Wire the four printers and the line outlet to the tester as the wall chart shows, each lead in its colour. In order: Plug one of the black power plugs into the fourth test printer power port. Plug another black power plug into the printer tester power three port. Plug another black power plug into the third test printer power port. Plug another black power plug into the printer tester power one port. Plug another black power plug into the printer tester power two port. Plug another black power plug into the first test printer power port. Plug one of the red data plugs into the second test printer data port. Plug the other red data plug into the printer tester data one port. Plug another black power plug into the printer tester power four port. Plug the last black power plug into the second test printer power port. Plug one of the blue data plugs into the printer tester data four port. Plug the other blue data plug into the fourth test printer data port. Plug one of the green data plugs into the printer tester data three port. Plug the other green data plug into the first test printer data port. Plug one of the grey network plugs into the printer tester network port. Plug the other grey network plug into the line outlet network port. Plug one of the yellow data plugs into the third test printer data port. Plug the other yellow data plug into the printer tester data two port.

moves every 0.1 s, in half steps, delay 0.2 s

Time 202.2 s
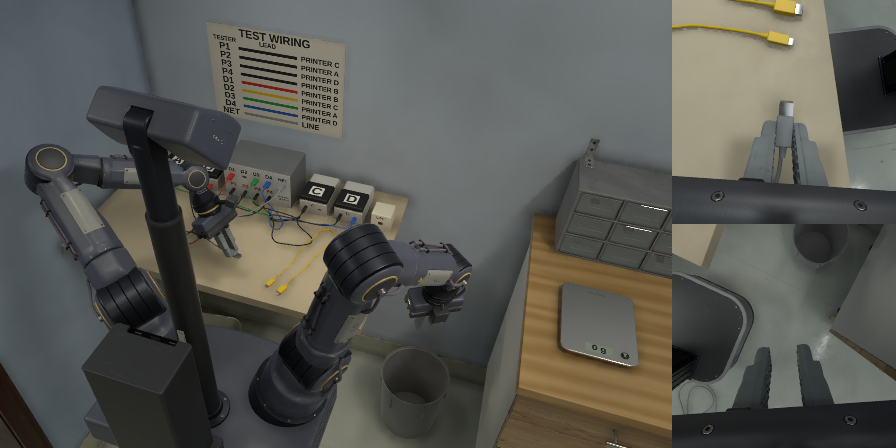C541 R557746450496598520598500520021e515643394 L443760518538591481456500410013e353681499

L559488526501424498500e572438493
L560490525502426501500e587438493
L560492525502426501500
L559494526500426500500
L563496528500424500500
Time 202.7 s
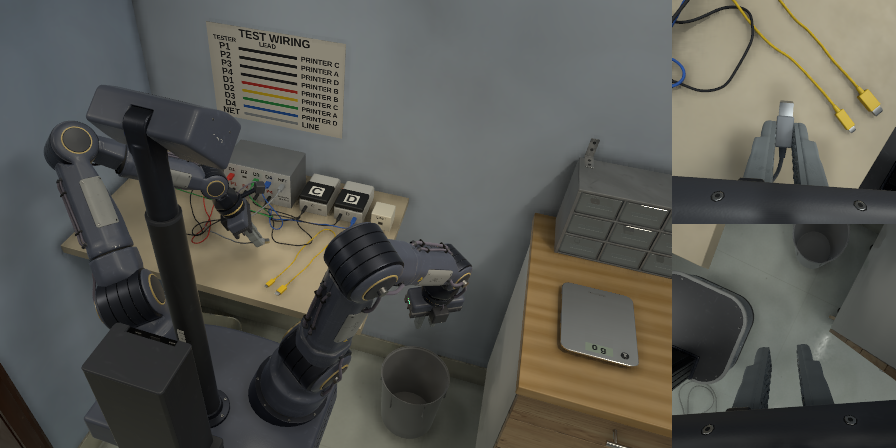C541 R557746450496598520598500520021e515642394 L458757525542591507518500402013e371665498

L565498528500424500500
L563500528502430501500e606498508
L562500525502438501500e596510514
L558502522502446501500
L549500518500460500500
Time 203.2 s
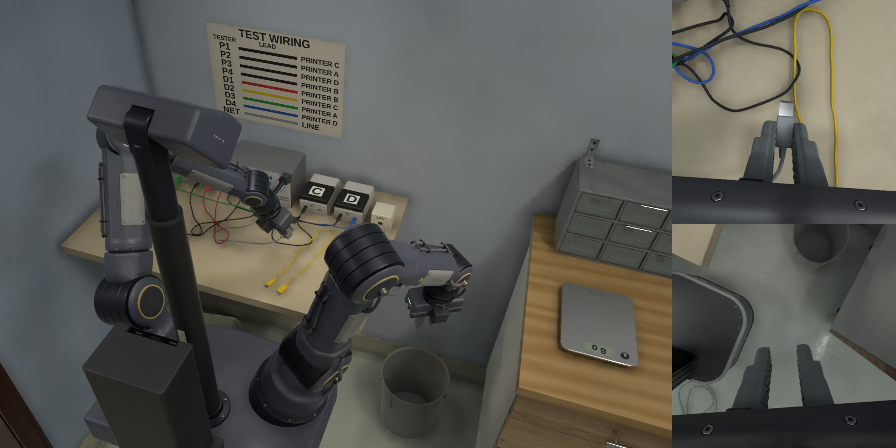C541 R558747450496598520598500520021e515643394 L477757534525591533580500440013e401658498

L538500514501474498500
L519500507501488498500
L504500501
hold
L498498499500500500500
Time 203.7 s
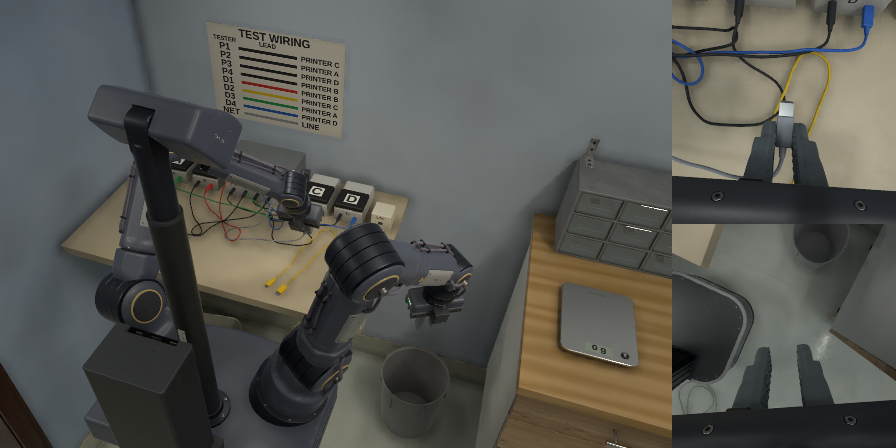C541 R558747450496598520598500520021e515642394 L489757538513591540595500469013e417662500

hold
B500499500
B500490500
B500475500
B500463500
B500461500
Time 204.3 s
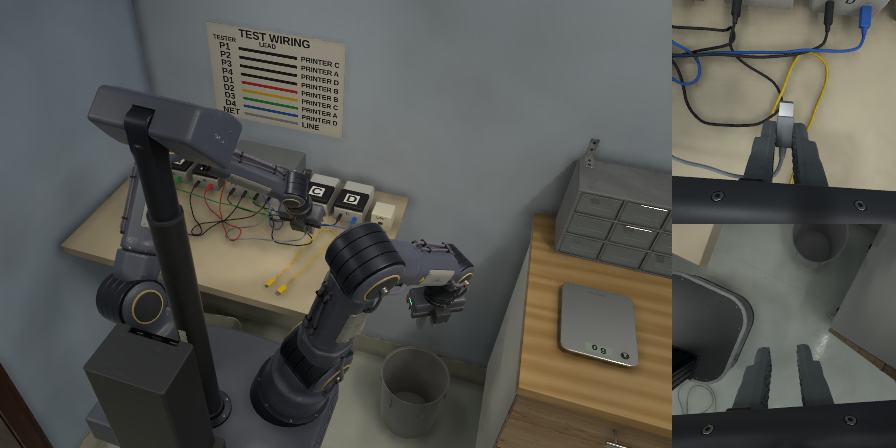C541 R559746450496598520598500520021e517642394 L491757538514591540595499469013e418662499

B500469501
B500484501
hold
hold
hold
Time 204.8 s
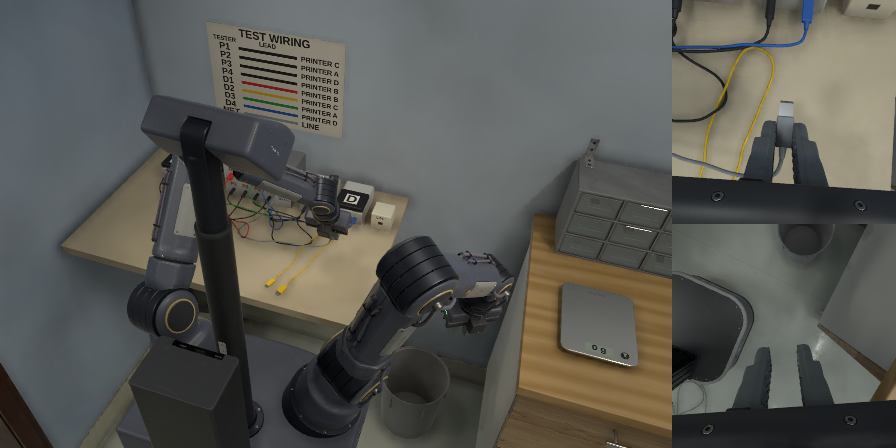C541 R575747445495598520598501520021e532642389 L506757533513591540595500469013e434662494

hold
hold
hold
hold
L515502506
